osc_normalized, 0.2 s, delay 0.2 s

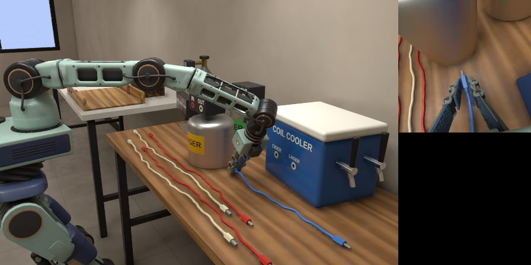R 585 -304 34, 11 54 -83, 98 -21 -1, 17. Base. Camera -205 -1123 542, 58 75 -32, 79 -61 -1

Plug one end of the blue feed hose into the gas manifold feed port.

[0.091, 0.014, 0.291, 0.000, -0.003, -0.153, 1.00, 0.000, 0.000, 0.000]
